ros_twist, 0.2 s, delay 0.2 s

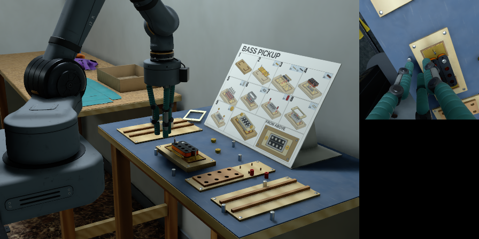R 434 236 73, 0 0 -100, 95 32 0, 21. Base. Camera -104 -839 493, 46 83 -31, 88 -48 -1

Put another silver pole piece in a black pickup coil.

twist: {linear: {x: -0.015, y: 0.007, z: -0.048}, angular: {x: -0.01, y: -0.01, z: 0.04}}
gripper: {position: 0.021}
cmd_vel: {linear: {x: 0.000, y: 0.000}, angular: {z: 0.00}}
